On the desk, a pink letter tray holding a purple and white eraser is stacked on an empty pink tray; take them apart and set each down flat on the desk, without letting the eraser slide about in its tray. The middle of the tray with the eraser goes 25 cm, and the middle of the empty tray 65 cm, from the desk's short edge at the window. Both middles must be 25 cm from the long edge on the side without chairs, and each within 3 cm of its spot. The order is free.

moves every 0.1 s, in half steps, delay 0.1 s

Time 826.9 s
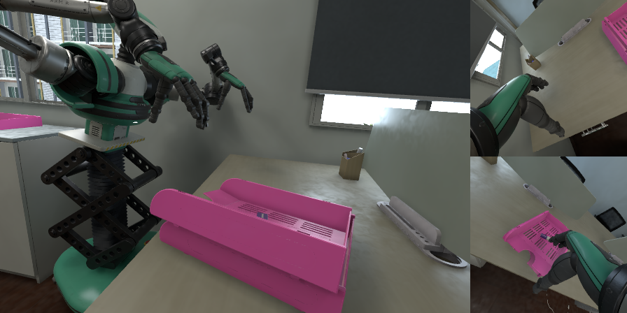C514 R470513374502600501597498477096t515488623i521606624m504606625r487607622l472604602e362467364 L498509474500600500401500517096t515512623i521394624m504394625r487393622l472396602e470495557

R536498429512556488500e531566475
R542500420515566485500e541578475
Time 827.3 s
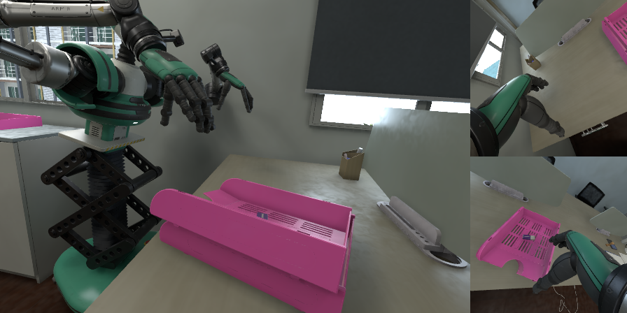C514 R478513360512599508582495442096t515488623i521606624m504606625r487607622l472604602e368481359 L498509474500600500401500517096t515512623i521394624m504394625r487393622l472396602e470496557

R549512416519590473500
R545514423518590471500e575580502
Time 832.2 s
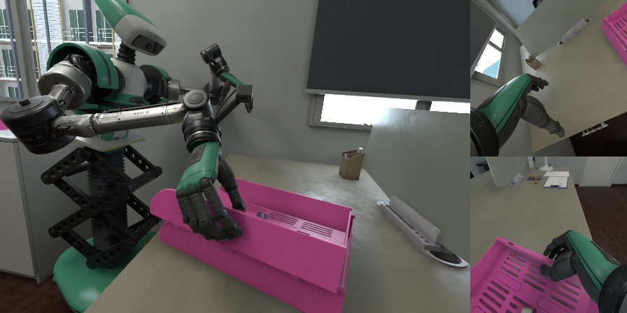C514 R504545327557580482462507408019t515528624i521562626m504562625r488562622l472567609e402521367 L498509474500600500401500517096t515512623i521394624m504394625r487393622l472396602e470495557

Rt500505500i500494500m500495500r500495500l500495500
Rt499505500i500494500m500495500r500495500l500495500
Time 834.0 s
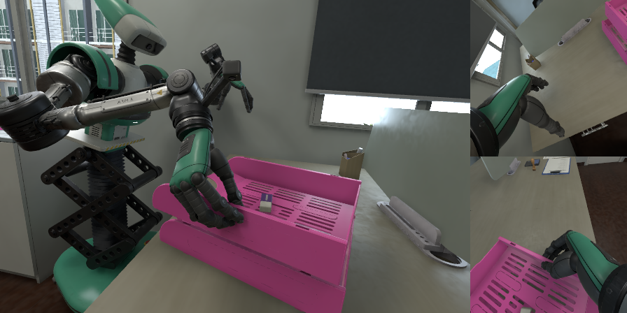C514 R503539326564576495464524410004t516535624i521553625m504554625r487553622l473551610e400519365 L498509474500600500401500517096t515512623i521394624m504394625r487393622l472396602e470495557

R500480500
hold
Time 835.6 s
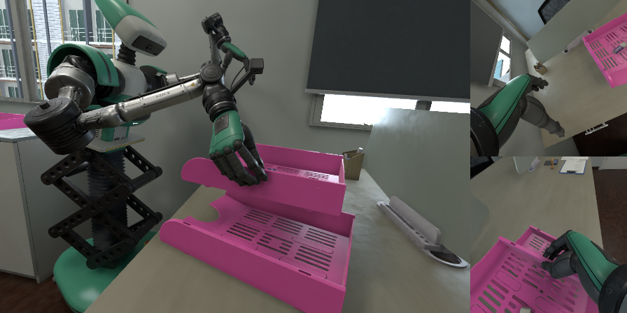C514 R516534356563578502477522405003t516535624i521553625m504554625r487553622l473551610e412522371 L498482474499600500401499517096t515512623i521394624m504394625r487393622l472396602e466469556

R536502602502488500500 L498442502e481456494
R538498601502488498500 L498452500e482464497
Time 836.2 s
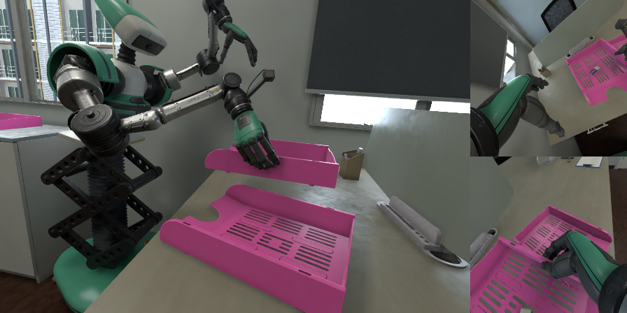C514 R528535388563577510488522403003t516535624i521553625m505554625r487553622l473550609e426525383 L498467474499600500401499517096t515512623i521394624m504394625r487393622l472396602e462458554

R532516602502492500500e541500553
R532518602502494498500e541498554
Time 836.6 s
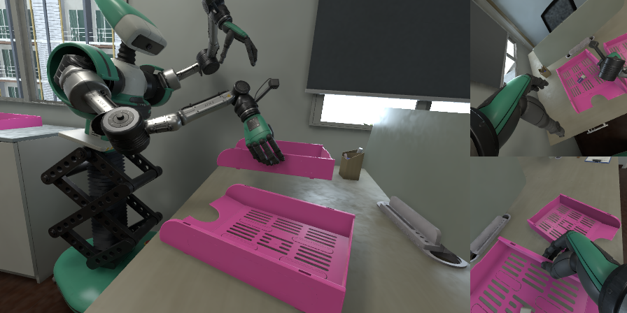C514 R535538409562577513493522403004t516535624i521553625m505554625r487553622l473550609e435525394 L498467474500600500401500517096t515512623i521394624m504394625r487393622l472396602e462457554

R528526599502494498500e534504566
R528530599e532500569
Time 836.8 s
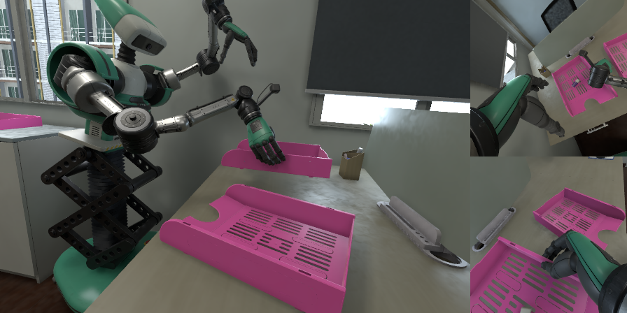C514 R538541420562577514495522403003t516535624i521553625m505554625r487553622l473550609e438526400 L498467474500600500401500517096t515512623i521394624m504394625r487393622l472396602e462457554

R525530594502496500500e528496568
R523524584e523494563
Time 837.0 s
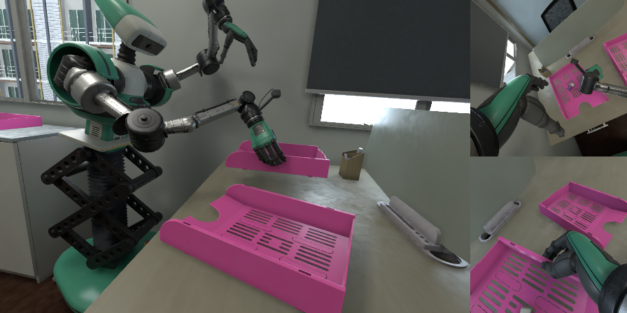C514 R541544430562577515497522402003t516535624i521553625m505554625r487553622l473550609e441526408 L498467474500600500401500517096t515512623i521394624m504394625r487393622l472396602e462458554

R517522572502498498500e518494556
R514516556502498498500e512494543
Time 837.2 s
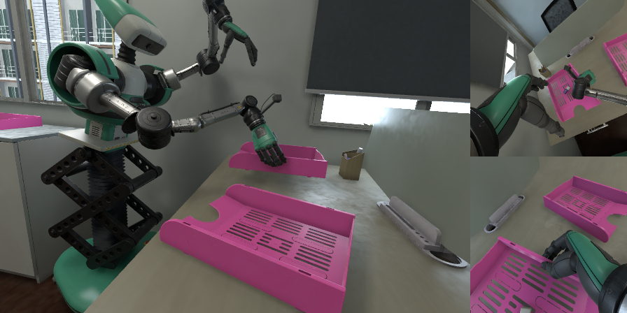C514 R544547439561578516498522402003t516535624i521553625m505554625r487553622l473550609e444525415 L498467474500600500401500517096t515512623i521394624m504394625r487393622l472396602e462457554

R511510541r502493497l501499500e508494532
R505510527
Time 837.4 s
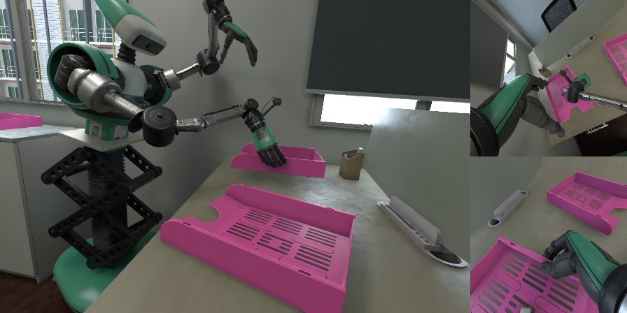C514 R546549446561577516498522402004t516535624i521553625m505554625r487553622l473550609e445524420 L498467474500600500401500517096t515512623i521394624m504394625r487393622l472396602e462457554

R503510519
R504512513500498498500
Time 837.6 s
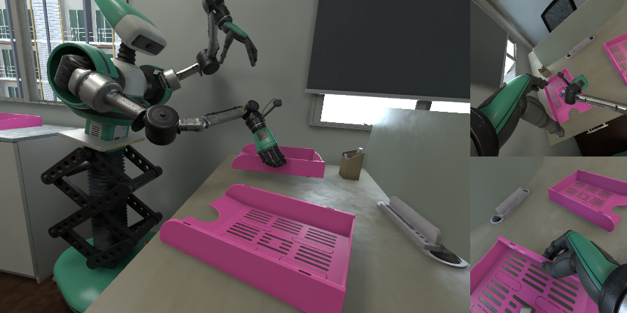C514 R546551449561577517499522402004t516535624i521553625m505554625r488553622l473550609e446524422 L498467474500600500401500517096t515512623i521394624m504394625r487393622l472396602e462458554

R502514513
R500516510
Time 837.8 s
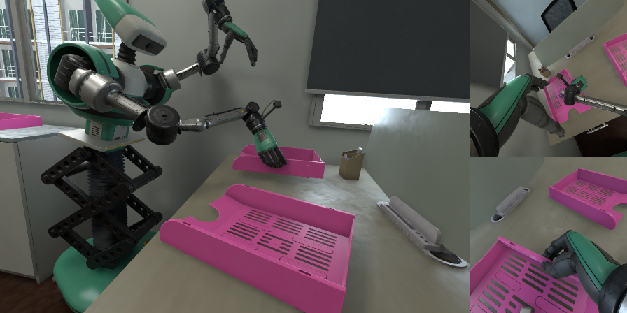C514 R547552450562577516499521402004t516535624i521553625m505554625r488553622l473550609e446524424 L498467474500600500401500517096t515512623i521394624m504394625r487393622l472396602e462457554

R500516508502500500500
R501516506500500500500
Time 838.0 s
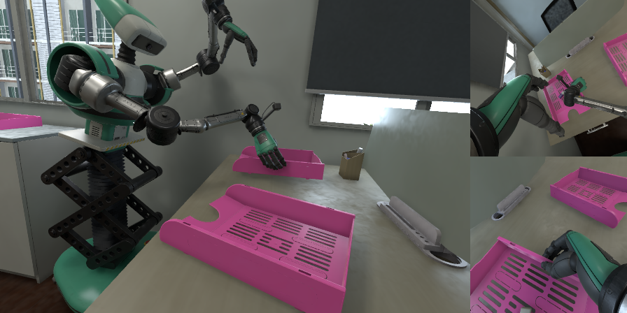C514 R547554451562577516500521402004t516535624i521553625m505554625r488553622l473550609e446524425 L498467474500600500401500517096t515512623i521394624m504394625r487393622l472396602e462457554

R499516504
R500518502500500500500
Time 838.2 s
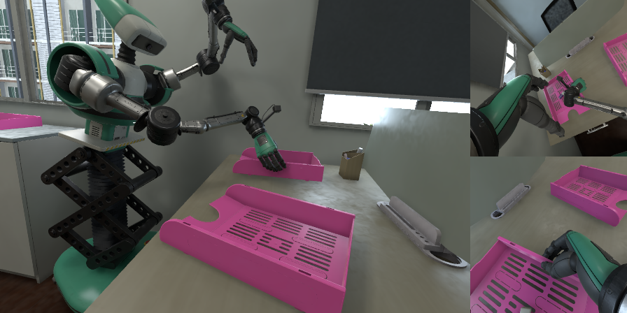C514 R547556452561577516500521402003t516535624i521553625m505554625r488553622l473550609e446525426 L498467474500600500401500517096t515512623i521394624m504394625r487393622l472396602e462457554

R500516500
R498508500
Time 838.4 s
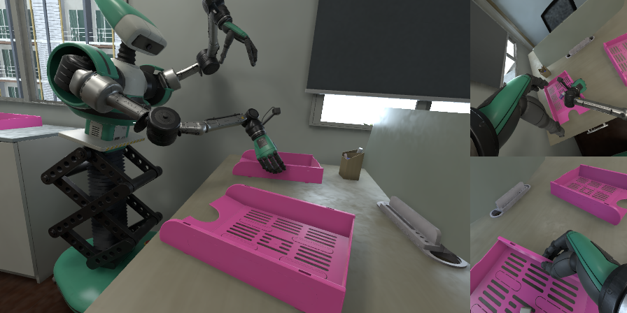C514 R547558452561577516500520402003t516535624i521553625m505554625r488553622l473550609e446525426 L498467474500600500401500517096t515512623i521394624m504394625r487393622l472396602e462457554

hold
hold
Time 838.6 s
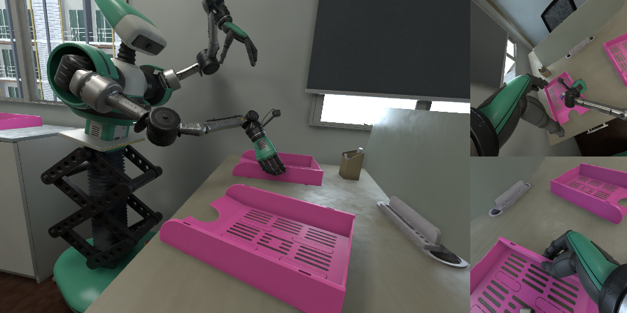C514 R547559452561578516500520402003t516535624i521553625m505554625r488553622l473550609e446526427 L498467474500600500401500517096t515512623i521394624m504394625r487393622l472396602e462457554

hold
R500500500500500500500t502522491i499489495m500496498r500497499
Rt499500500i500499500m500499500r500499500
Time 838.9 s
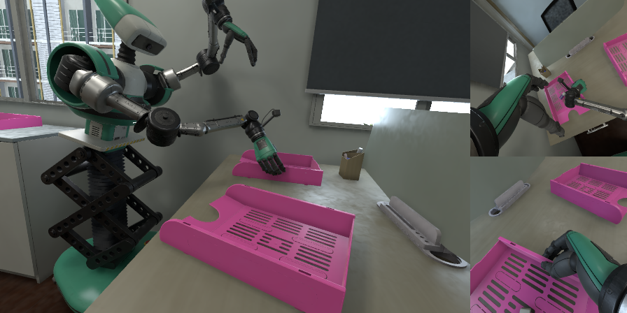C514 R547559452561578516500520402003t516535624i521553625m505554625r488553621l473550609e445526427 L498467474500600500401500517096t515512623i521394624m504394625r487393622l472396602e462457554

R500500500500500500500t500499500i500501500m500501500r500501500l500501500
Rt500499500i500502500m500502500r500502500l500502500
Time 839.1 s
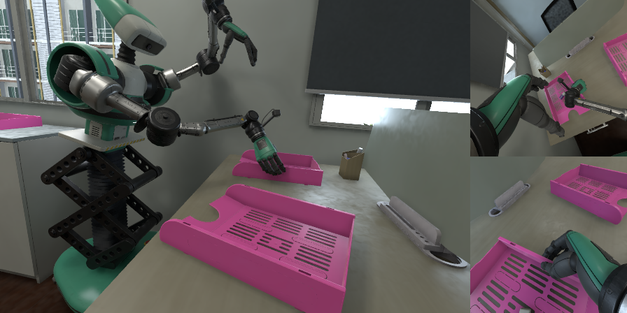C514 R547559452561578515500519402006t516533624i522554625m505554625r488553622l474550609e446526427 L498467474500600500401500517096t515512623i521394624m504394625r487393622l472396602e462457554

Rt500500499i500502500m500503500r500503500l500503500
Rt500499499i500503500m500503500r500503500l500504500
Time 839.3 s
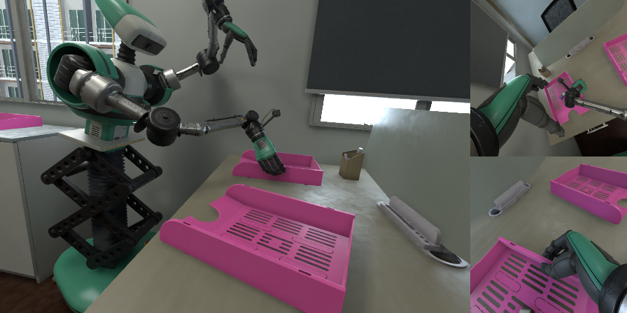C514 R547559452561578515500520402008t516532624i522555625m505555625r488554622l474551609e446526427 L498467474500600500401500517096t515512623i521394624m504394625r487393622l472396602e462458554

Rt500494500i500510500m500508500r500509500l499511500
Rt499494500i500509500m499508500r500509500l499513500
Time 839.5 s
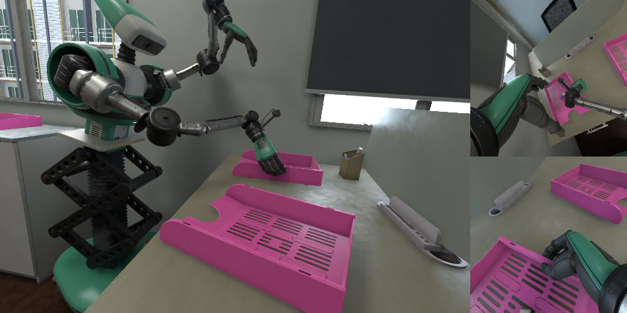C514 R547559452561578515500520402011t516531624i522557625m505557625r488556622l474553609e446526427 L498467474500600500401500517096t515512623i521394624m504394625r487393622l472396602e462458554

Rt499497500r500508500
Rt499501500l500507500
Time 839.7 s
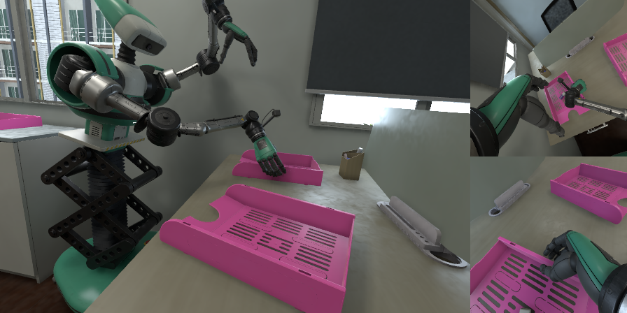C514 R547559452561578515500520402022t516527624i522564625m505563625r488563622l473563609e446526427 L498467474500600500401500517096t515512623i521394624m504394625r487393622l472396602e462458554

R500492500t500497500i499505500m500506500r500506500l500508500
R500478500t500491500i499510500m500511500r499511500l500512500
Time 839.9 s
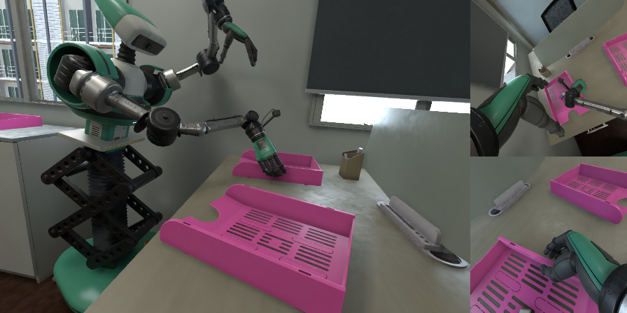C514 R547559452561578515500520402022t515528624i522565625m504565625r488565622l473566609e446526427 L498467474500600500401500517096t515512623i521394624m504394625r487393622l472396602e462458554

R500458500t500486500i500515500m500515500r499515500l500512500
R500442500i500511500l500509500
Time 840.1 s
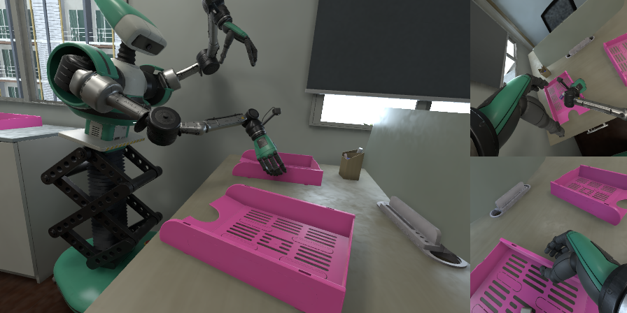C514 R547557452561578515500520402034t515522624i521571625m504572625r488572622l473574609e446525427 L498467474500600500401500517096t515512623i521394624m504394625r487393622l472396602e462458554

R500432498r500506500l500506500
R499428496l500504500e514470490
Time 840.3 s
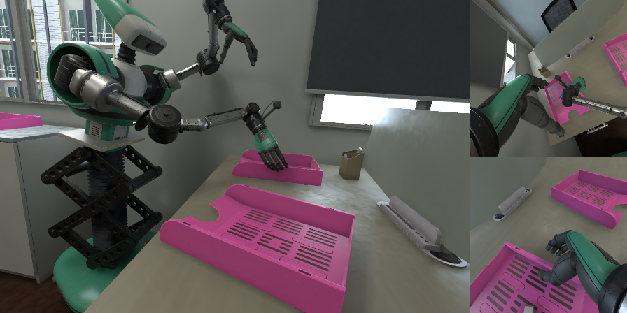C514 R547550452561578515500520402050t515515624i521579625m504579625r487580622l473580609e447523426 L498467474500600500401500517096t515512623i521394624m504394625r487393622l472396602e462457554

R494438480500502500500
R487454459500504500500
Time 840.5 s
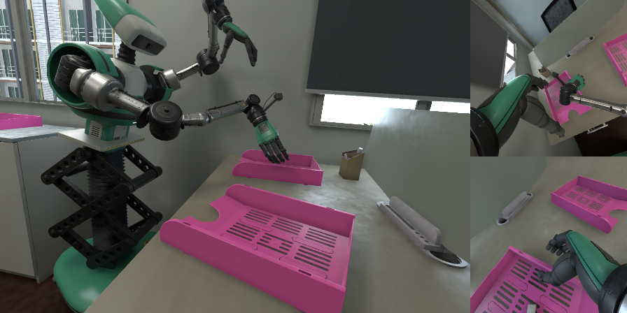C514 R547543451561578515500520402052t515514624i521580625m504580625r487580622l473582609e448521425 L498467474500600500401500517096t515512623i521394624m504394625r487393622l472396602e462458554

R480474435500506500500
R471490415500508500500
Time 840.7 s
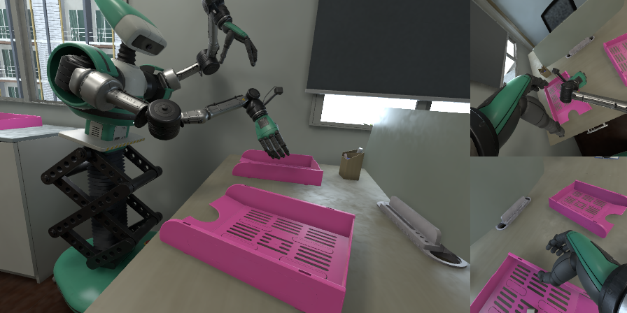C514 R546539446561578514498520402052t515513624i521580625m504580625r487580622l473583609e448520422 L498467474500600500401500517096t515512623i521394624m504394625r487393622l472396602e462458554

R466500400502508500500
R466500392502508500500e466518420
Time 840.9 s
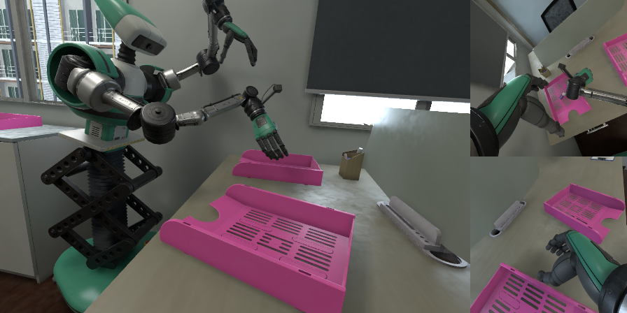C514 R542538437562578512495520402052t515513624i521580625m504580625r487581622l473583609e446522416 L498467474500600500401500517096t515512623i521394624m504394625r487393622l472396602e462458554

R464500389500510500500e464512422
R464498389500510500500e459510427
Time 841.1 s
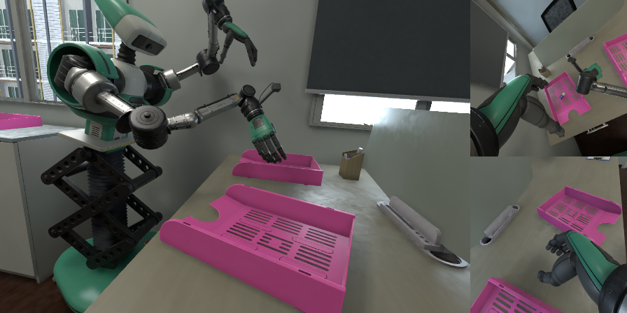C514 R539538425562577511492521402052t515513624i521580625m504580625r487581622l473583609e442524407 L498467474500600500401500517096t515512623i521394624m504394625r487393622l472396602e462458554

R464500391502510500500e456510433
R464498389502510500500e455506435
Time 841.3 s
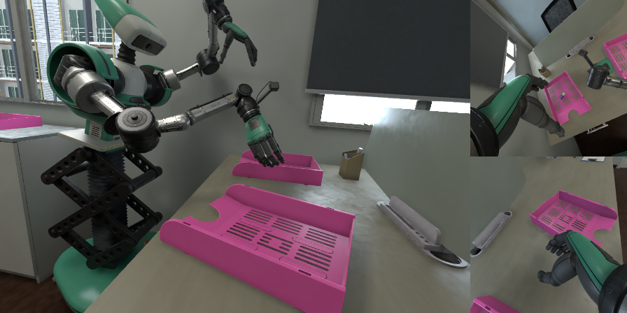C514 R535538414563577509489521403052t515513624i521580625m504580625r487581622l473583609e438525400 L498467474500600500401500517096t515512623i521394624m504394625r487393622l472396602e462458554

R464502389500510500500e453506438
R464500389500508500500e452502442
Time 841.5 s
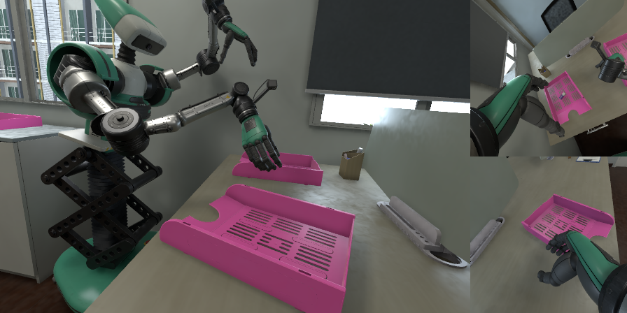C514 R531538402563577507485522403052t515513624i521580625m504580625r487581622l473583609e433526393 L498467474500600500401500517096t515512623i521394624m504394625r487393622l472396602e462458554

R464500389502508500500e451498446
R464498389502510500500e450494450
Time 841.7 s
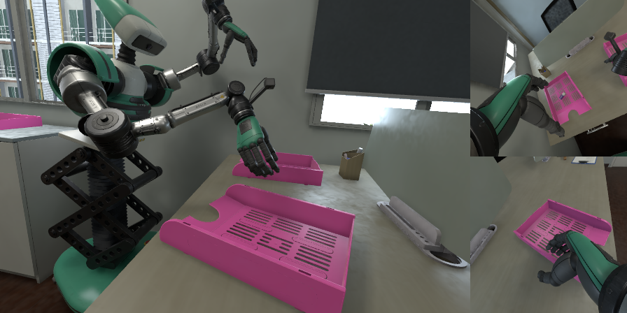C514 R527538391563577506483522404052t515513624i521580625m504580625r487581622l473583609e428526386 L498467474500600500401500517096t515512623i521394624m504394625r487393622l472396602e462458554

R464500389500510500500e452492454
R464498391500510500500e451490456
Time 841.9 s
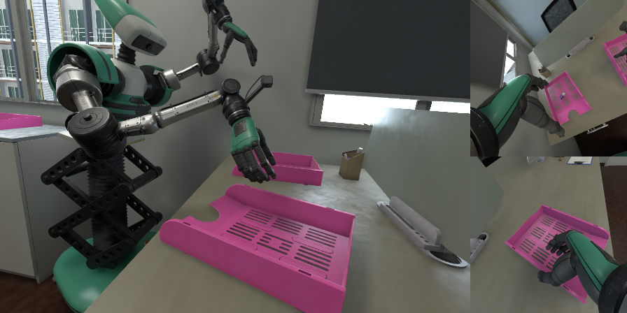C514 R524538379564577504479523405052t515513624i521580625m504580625r487581622l473583609e423526381 L498467474500600500401500517096t515512623i521394624m504394625r487393622l472396602e462458554

R462500389500510500500e453488460
R462498389500510500500e454486465
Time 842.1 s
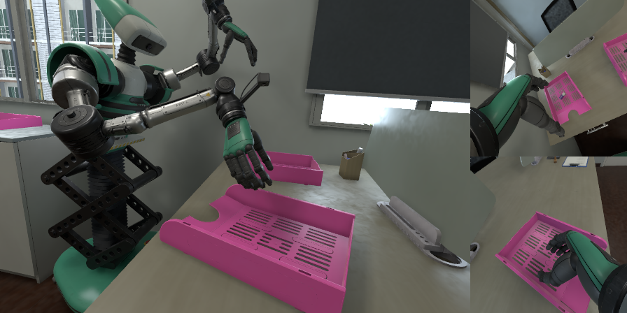C514 R520538368564577502476523406052t515513624i521580625m504580625r487581622l473583609e418525376 L498467474500600500401500517096t515512623i521394624m504394625r487393622l472396602e462458554

R464500391500510500500e457484469
R465500394502510500500e460484472
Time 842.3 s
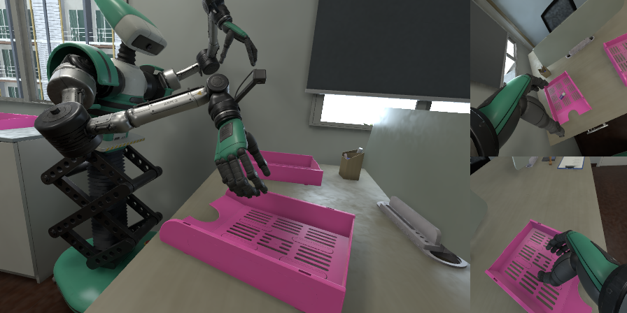C514 R516538356564577500473523407052t515513624i521580625m504580625r487581622l473583609e413523373 L498467474500600500401500517096t515512623i521394624m504394625r487393622l472396602e462458554

R467500404502508500500
R471502417500508500500
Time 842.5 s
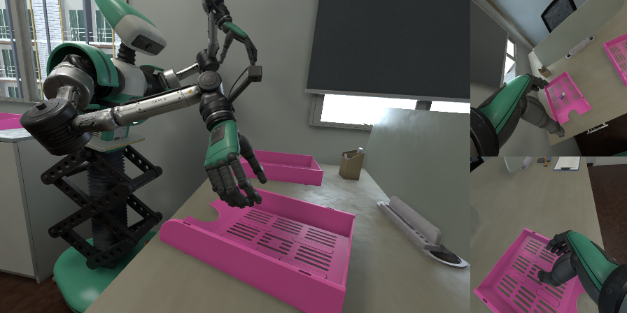C514 R512538345564577499470524408052t515513624i521580625m504580625r487581622l473583609e409522370 L498467474500600500401500517096t515512623i521394624m504394625r487393622l472396602e462458554

R475510428500506500500
R479520437500506500500
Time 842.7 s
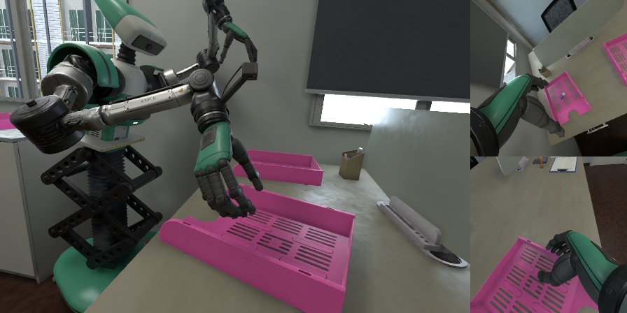C514 R510539337564577497468524408052t515513624i521580625m504580625r487581622l473583609e406521368 L498467474500600500401500517096t515512623i521394624m504394625r487393622l472396602e462458554

R483528452
R491530474
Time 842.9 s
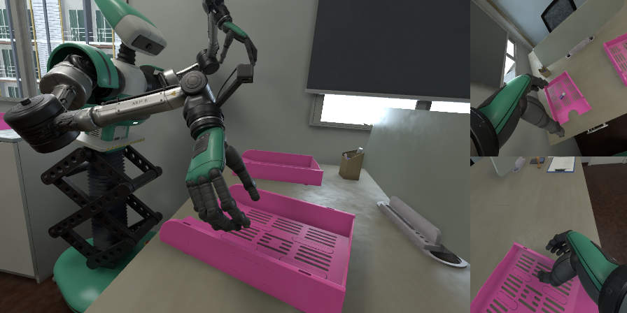C514 R508541330564577496466524409052t515513624i521580625m504580625r487581622l473583609e404520367 L498467474500600500401500517096t515512623i521394624m504394625r487393622l472396602e462458554

R496522489
R498512498
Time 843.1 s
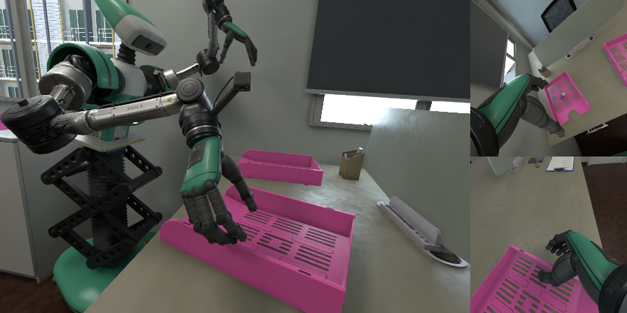C514 R507544328564577496466524409052t515513624i521580625m504580625r487581622l473583609e403521367 L498467474500600500401500517096t515512623i521394624m504394625r487393622l472396602e462458554

hold
hold
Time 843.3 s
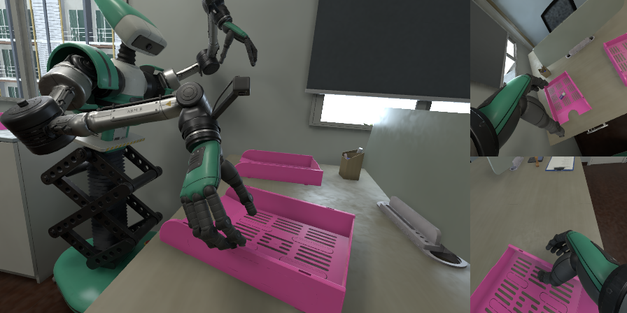C514 R507545328564577496466524409052t515513624i521580625m504580625r487581622l473583609e403521367 L498467474500600500401500517096t515512623i521394624m504394625r487393622l472396602e462458554

hold
R500512502500502498500t500502500r500497500l500497500
R500526502t500510500i500495500m500498500r500494500l500494500
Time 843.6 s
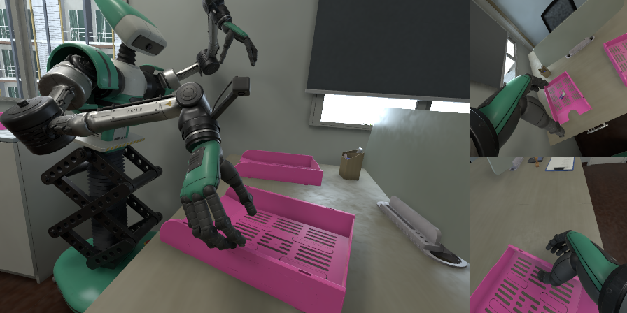C514 R507545328564577496466524409052t515513624i521580625m504580625r487580622l473583609e402521367 L498467474500600500401500517096t515512623i521394624m504394625r487393622l472396602e462458554

R500538502t500503500i500498500r500498500l500498500
R498542502t500506500i500493500m500493500r500495500l500495500
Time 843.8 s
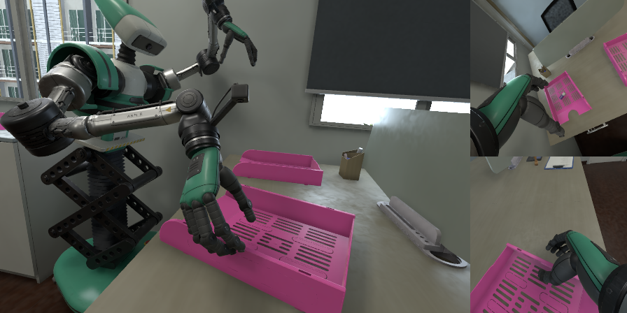C514 R507549328564577496465524409046t515518624i521578625m504579625r487577622l473579609e402522367 L498467474500600500401500517096t515512623i521394624m504394625r487393622l472396602e462458554

R498546502t500503500m500489500r500495500l500495500e494508501
R500546502t500506500i500493500m500489500r500492500l500492500e493506503
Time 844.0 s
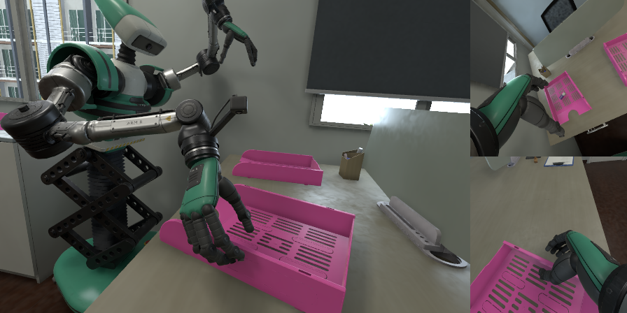C514 R507554328564577496465524409041t515519624i521575625m504576625r487575622l473577609e401523367 L498467474500600500401500517096t515512623i521394624m504394625r487393622l472396602e462458554

R500540502t500509500i500495500m500495500
R498532502t500503500i500495500m500495500r500495500l499495500
